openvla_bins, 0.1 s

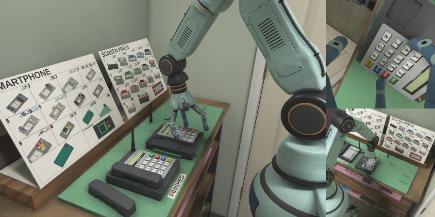R 96 77 932, 25 92 29, -88 10 46, 106, tips 0 -67 147, 51 29 148, -49 28 148. Base. Camera 526, 2 -91 -41

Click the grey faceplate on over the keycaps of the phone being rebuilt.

128 129 128 128 128 128 163 128 128 128 128 128 128 128 128 128 128 128 128
